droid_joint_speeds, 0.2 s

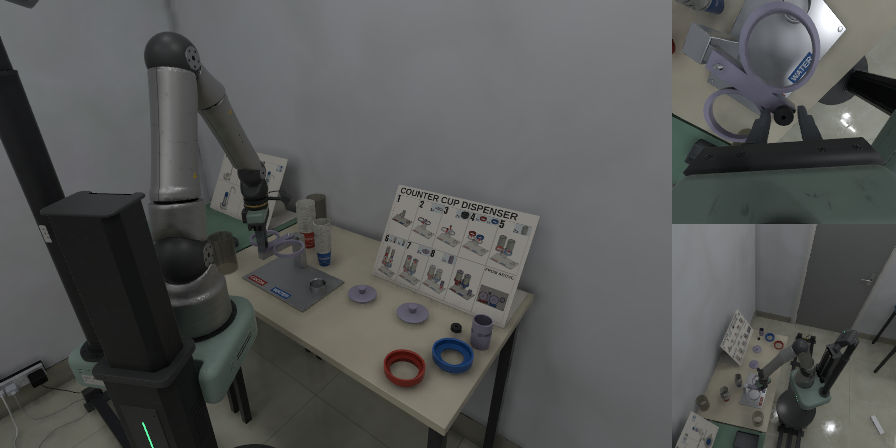R joints -8 14 -13 137 6 29 66, 377 -25 156, 0 0 -100, -97 -23 0, 38. Torso joints 524. Base. Camera -568 -453 700, 88 19 -44, 19 -98 -5

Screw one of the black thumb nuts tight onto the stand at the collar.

[0.40, -0.02, 0.43, 0.00, -0.20, -0.01, -1.91, 0.65, 0.000, 0.000, 0.000, 0.00]
